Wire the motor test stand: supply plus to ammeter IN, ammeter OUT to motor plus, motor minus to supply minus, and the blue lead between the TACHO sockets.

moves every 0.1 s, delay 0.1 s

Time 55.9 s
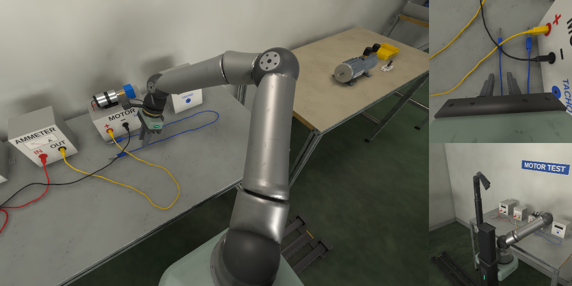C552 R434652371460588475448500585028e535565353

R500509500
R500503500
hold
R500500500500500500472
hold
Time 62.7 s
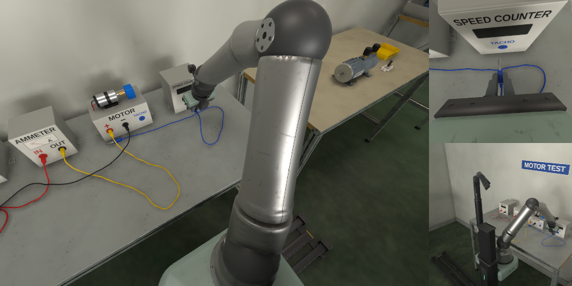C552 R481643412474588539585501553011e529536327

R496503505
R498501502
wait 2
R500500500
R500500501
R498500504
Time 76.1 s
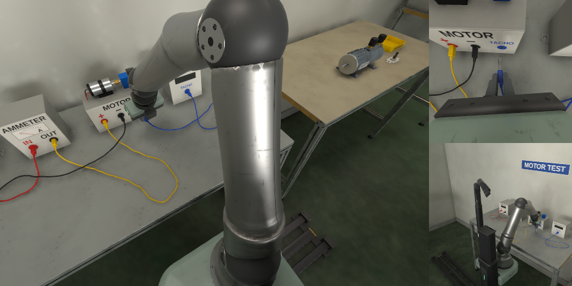C552 R438630385472588538581501558011e507527310

R494508509500507500500
R496505506500502500500
hold
hold
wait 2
R498500502
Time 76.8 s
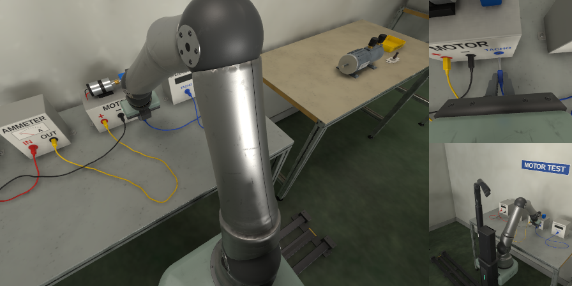C552 R436632387475588539585501553011e503528311

R497501505
R496501507
R496499507
R495499508
R494500510
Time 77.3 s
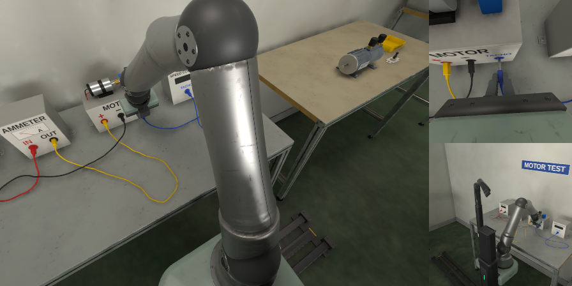C552 R434632391475588539585501553011e502530314

R493500512
R492501512
R492501512501501501500
R492501512
R494500510502500501500
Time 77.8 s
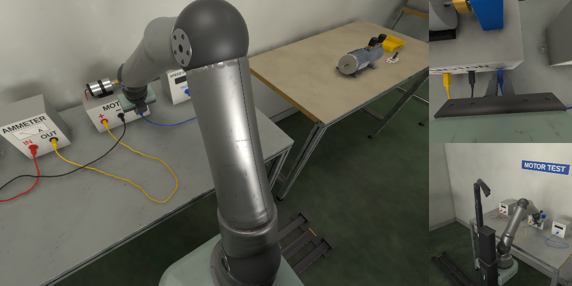C552 R431632396475588540585501552011e499532319

hold
hold
R498500503501500501500
R500500499500500500500
R501500498
hold
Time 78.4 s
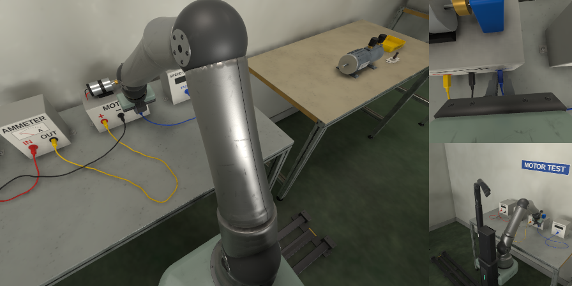C552 R431632396475588540585500553011e500532318

hold
R500500500500500500500
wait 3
R500500500500500500517
hold
hold
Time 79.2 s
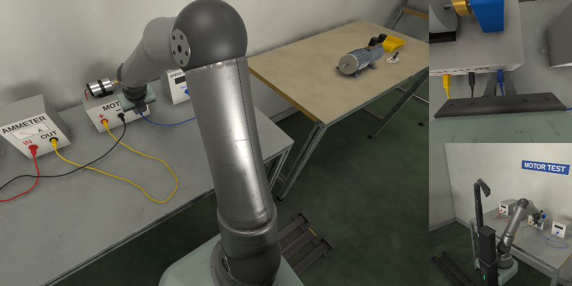C552 R431632396475588540585500553028e500532318

hold
R501496498
R504488494
R508478487500500500540
R513468478499500500540
R518461471499500500540
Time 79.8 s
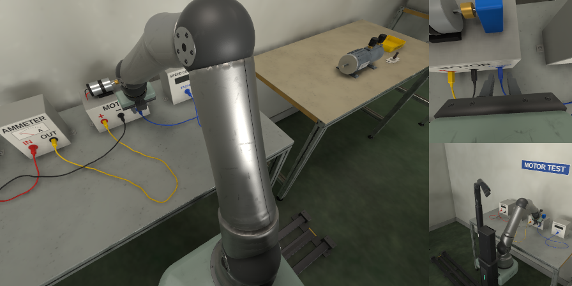C552 R433625391475588540585500553049e504527310

R521460467500500500540
R520463467500500500537
R517469472
R513477479
R509484486
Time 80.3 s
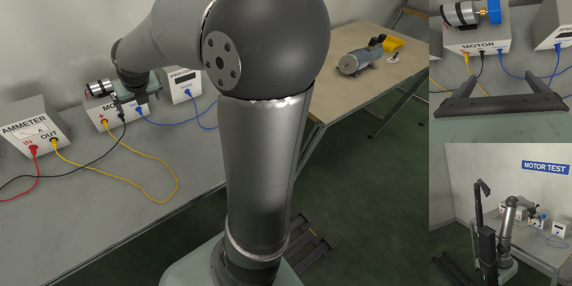C552 R443606375474588540585501553110e512520286

R505491492
R502496497
hold
hold
hold
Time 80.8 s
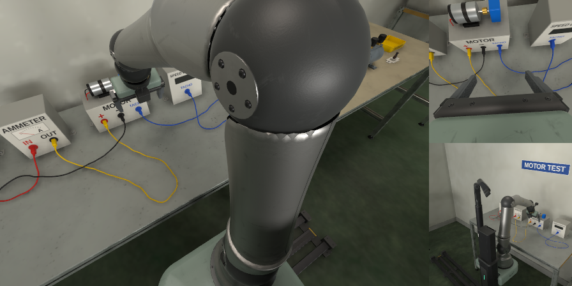C552 R445602372475588539585501553110e513519283

hold
hold
hold
hold
hold
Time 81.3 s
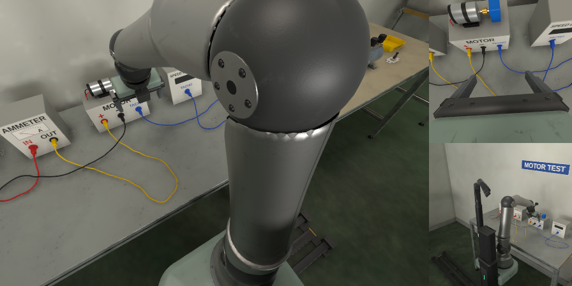C552 R445602372475588539585501553110e513519283

hold
hold
hold
hold
hold
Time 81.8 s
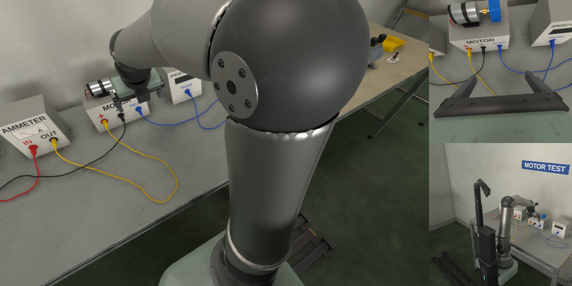C552 R445602372475588539585501553110e513519283

done
